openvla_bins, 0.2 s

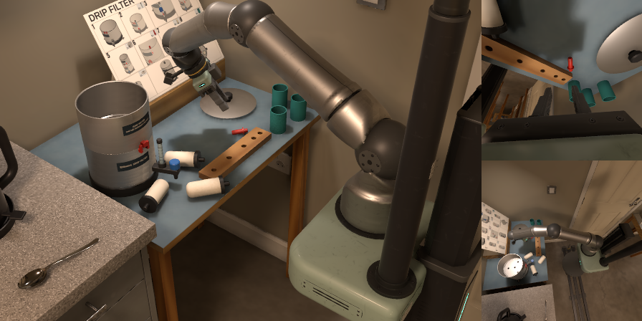R -49 -165 1670, 53 65 54, -6 -61 79, 36. Base. Camera 1809, -1 -79 -61

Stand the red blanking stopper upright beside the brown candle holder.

139 144 161 128 128 117 84 128 128 128
